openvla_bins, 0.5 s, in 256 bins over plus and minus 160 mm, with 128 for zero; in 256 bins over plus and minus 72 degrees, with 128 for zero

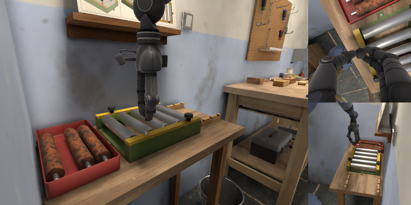R -16 22 459, -1 96 28, -20 -28 94, 19, tips 0 -21 175, 15 21 178, -15 20 177. Base. Camera 298, 2 -96 -27

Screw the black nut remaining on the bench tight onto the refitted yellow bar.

125 129 133 128 83 115 6 128 128 128 128 128 128 128 128 128 128 128 128
